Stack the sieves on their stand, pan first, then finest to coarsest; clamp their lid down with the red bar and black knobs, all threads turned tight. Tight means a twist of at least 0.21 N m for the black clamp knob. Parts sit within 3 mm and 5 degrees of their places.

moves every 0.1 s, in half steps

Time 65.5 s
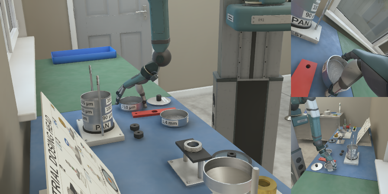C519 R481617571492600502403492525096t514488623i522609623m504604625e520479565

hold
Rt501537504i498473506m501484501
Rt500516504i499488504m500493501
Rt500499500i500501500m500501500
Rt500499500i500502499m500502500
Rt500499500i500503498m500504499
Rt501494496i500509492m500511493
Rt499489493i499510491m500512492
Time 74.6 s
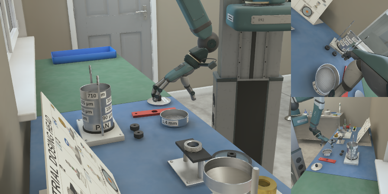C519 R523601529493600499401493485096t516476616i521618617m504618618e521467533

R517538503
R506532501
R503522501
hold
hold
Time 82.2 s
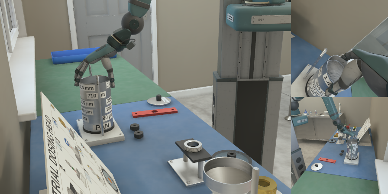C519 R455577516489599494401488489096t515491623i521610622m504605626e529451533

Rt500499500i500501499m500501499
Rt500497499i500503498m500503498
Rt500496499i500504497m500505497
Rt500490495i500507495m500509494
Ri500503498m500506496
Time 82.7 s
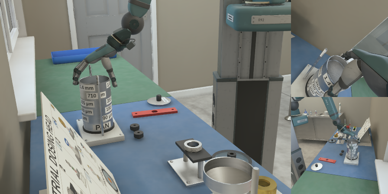C519 R455577516489599494401488489096t515481620i521616618m504613621e529451533

Rt500497498i500497502m500501500
Rt500502500
Rm501498501
hold
hold
R500498500t500499500i500502499m500503499
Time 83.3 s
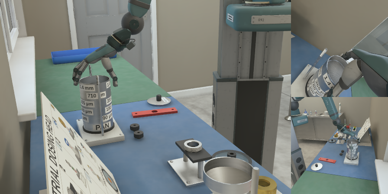C519 R455577515489599494401488489096t515481619i521612621m504612622e529451533

R502490499t498495497i500506496m500506496
R503478498
R516458499
R535446498t502498499
R563454494500498500500
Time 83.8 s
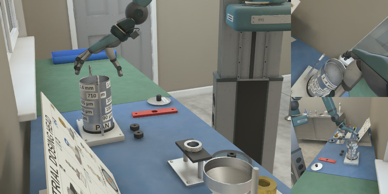C519 R460568515488599493401488488096t514476616i521618617m504618618e534443533

R590472491500496500500
R602486488500494500500
R603494485500492500500
R598510478500490500500
R594526471501488497500
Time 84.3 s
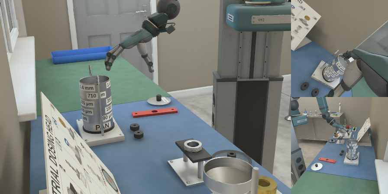C519 R487567511488599492403487481096t515476616i521618617m504618618e543433531

R586544463501486497500
R578556458500484500500
R573564454500484500500
R570566454499482498500
R570566454499482498500
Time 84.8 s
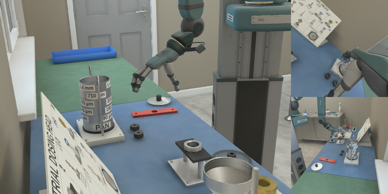C519 R508582500490599491407488466096t515476616i521618617m504618618e538444519

R568564455500482500500
R565560457500482500500
R558554461500484500500
R542538472500488500500
R527522482500492500500
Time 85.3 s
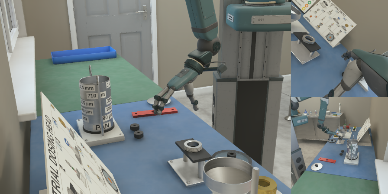C519 R522596491491599490413487453096t515476616i521618617m504618618e534461504

R513510491
R504504495
hold
hold
R500498500500500500500
B494500495
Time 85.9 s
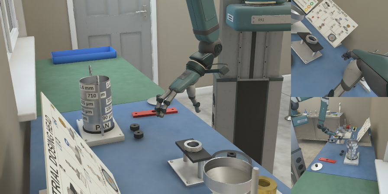C519 R523597491492599489413487452096t515476616i521618617m504618618e534462503

B483500487
B470501477
B459501469
B450502462
R501500502 B444502457
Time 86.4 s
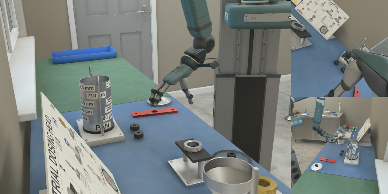C519 R519597515491599490409488461096t515476616i521618617m504618618e531462527

B439503453
B436503452
B436503452
B438503455
B443502458
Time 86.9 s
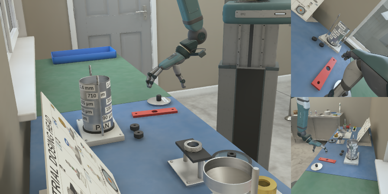C519 R518597565489599492403488478096t515476616i521618617m504618618e532462574

B451502464
B460501469
B471501478
B483501487
R499500496
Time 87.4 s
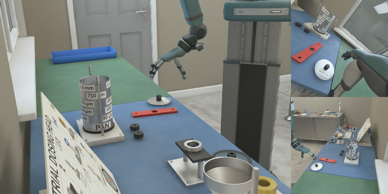C519 R522597593488599493402487488096t515476616i521618617m504618618e536462600

hold
hold
hold
hold
hold
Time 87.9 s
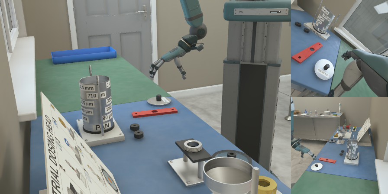C519 R521597593488599493402487488096t515476616i521618617m504618618e536462600

hold
R490502492502496496500t500504503i500491506m500492505
R477504484504494492500t500512507i500487508m500488508
R460506472508488490500i500485507m500488506
R450510464510484486500t500510504i500484504m500488503
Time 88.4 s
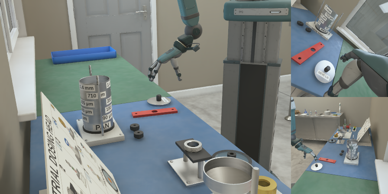C519 R517598590493600496402493482096t515485622i521606624m504608625e538460598

R457518468508488487500t500514502i500488501m500488500
R471526478504492492500i500493499m500487500
R488530489t500506501i500496498m500488500
R498528497t500507500i500493499m500487500
R500516500t500513500i500489500m500488500
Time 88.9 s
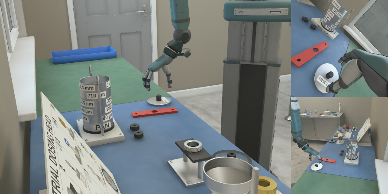C519 R510604585500600500403500475076t515499624i521590625m504589625e537464595

Rt500512500i500488500m500489500
Rt500511500i500495500m500495500
Rt500504500i500496500m500496500
Rt500504500
R500504500t500503500
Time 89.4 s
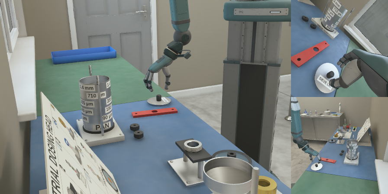C519 R510605585500600500403500476051t515513624i521578626m505578625e536464595

R499512498t500502500i500498500
R499524498t500509499i500493499m500497499
R500538500t500502500i500498500m500499500
R500540500i500502500m500501500
R500532500
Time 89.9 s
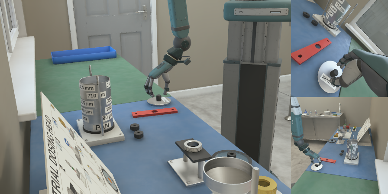C519 R510612584500600500403500476043t515518624i521575625m505576625e534472594

R500520500
hold
hold
Rt500505500i500495500m500496500
Rt500512500i500488500m500489500
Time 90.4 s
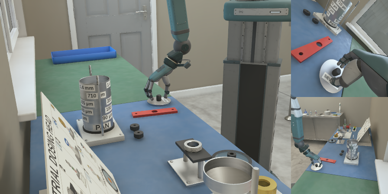C519 R510615584500600500403500476044t515518624i521577625m505577625e533474594

Rt500512500i500488500m500489500
Rt500511500i500488500m500489500
Rt500510500i500489500m500489500
Rt500503499i500497499m499500500
Rt501511496i500494497m500500499
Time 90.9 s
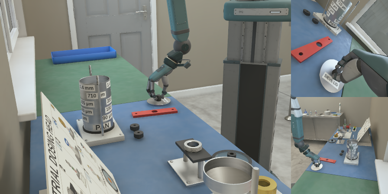C519 R510615584500600500403500476017t515530625i521562626m504562625e533474594

Rt502520491i499488494m500498497
Rt502522491i499486494m500495497
Rt503522492i499483494m500493498
Rt503521493
Rt502515495i499487496m500496499
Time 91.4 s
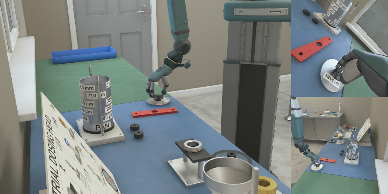C519 R510615584500600500403500476014t515533623i521562625m504562624e533474594

Rt502514496i499488496
hold
R499488498
R498474497
R486456483500496500500
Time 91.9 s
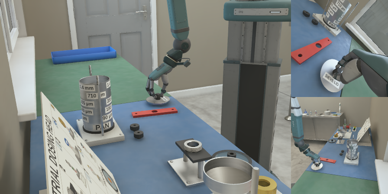C519 R510613584500600500403500475015t515533624i521562625m504562624e534472594

R474440464500492500500t503516495i500487496
R461432449500490500500t503519493i500486495m501495498
R454432437500488500500t503521492i499484494
R449432433500488500500t503522492m501494498
R449434433499490498500t503523491i498482493m500493497
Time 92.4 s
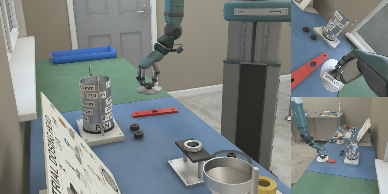C519 R499595570500600500406500467014t515533624i521562625m504562624e542456589

R450434432499490498500
R450432432500490500500
R450432432498490501500
R450432432498492501500
R449434433500492500500
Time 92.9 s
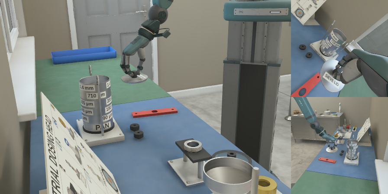C519 R485577552500600500409500459014t515533624i520562625m504561624e549448585

R447434432500492500500
R448438429498492501500
R447444427498494501500
R442460423498494501500
R438476421500492500500
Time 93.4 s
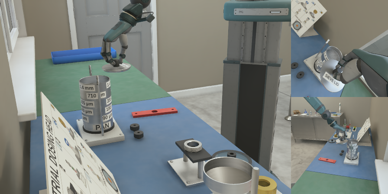C519 R470562533500600500412500453014t515533624i520562625m504561624e550449580

R439490423500494500500
R442498431498496501500
R449504448
R455508465499498503500
R469514482
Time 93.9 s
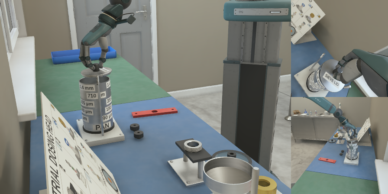C519 R456562516501600500414501449014t515533624i520562625m504561624e545466574

R486516493
R497510499
hold
hold
hold
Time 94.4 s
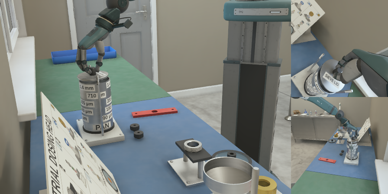C519 R454565515500600500414500449014t515533624i520562625m504561624e544470573

R504504502498502501500
R508512502497504502500
R506516501497502502500
R503516501
R500510500
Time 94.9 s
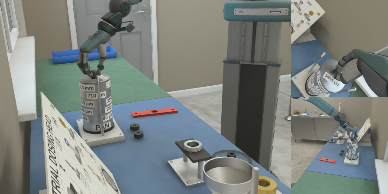C519 R455568516499600498413498450014t515533624i520562625m504561624e544470573

hold
hold
R500502500t502519493i500484494m501496499
Rt502515496i500490498m501496498
Rt501498501i499509503m501483483
Rt500477503i497529502m502482469
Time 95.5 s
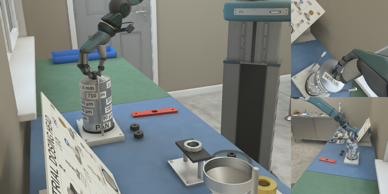C519 R455568516499600498413498450019t517528625i520565627m508559620e543470573

Rt498462501i497536500m499482457
Rt499467498m499491464
Rt500478497i497519495m501498483
Rt500488497m501499494
Ri498506498m501500496
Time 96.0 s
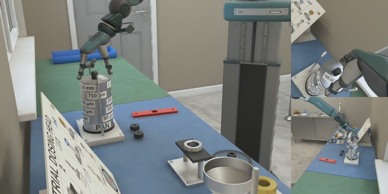C519 R455569516499600498413498450067t515490623i516601625m506542577e543470573

hold
R500496500
R500486500
R501472502t501511502i500493502
R511458509504494502500t500510503i500495502
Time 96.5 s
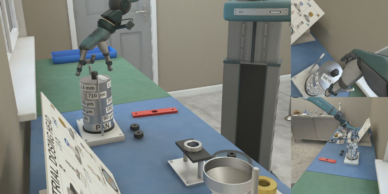C519 R455564516498600498414498450065t515493624i515602625m506543574e544468573

R523454516509488506500t500522503i500483504m500500498
R537470526511480509500t500503500i500496500m500501500
R545490532515476512500i500500499m500500501
R549500535518474512500i500506498
R550504536519472514500t500497499i500505498
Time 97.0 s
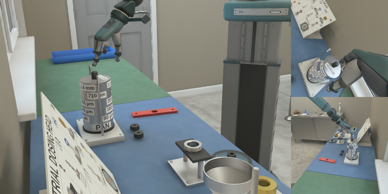C519 R466559524487599510426497433054t515499625i515593627m506543574e550453576

R555510540519472514500i500505498
R560518544518474512500t500501500
R565536548515478512500t500516501i500492501m500500498
R566554550513484508500t499500500i500504498m500501500
R564570546508492504500t500497500i500507498
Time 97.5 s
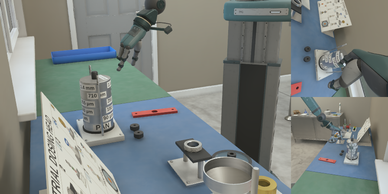C519 R482569537473594519442499419047t515505625i515588628m506544574e554445579

R558580541503498501500t500492499m500500501
R554584538i500507498
R553584540i500505498
R554582538500502500500i500505498
R553580537t500510501i500499500m500500499
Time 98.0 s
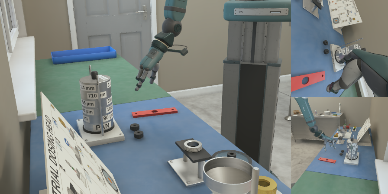C519 R497591548473594519441500419054t515499624i515593627m506544574e549455577

R548576533t501523500i500485501m500500497
R540566528t502535497i501472500
R525554519t500491499i500511497m500500501
R513542508t499480500i499519497
R504534502t499494500i499507497
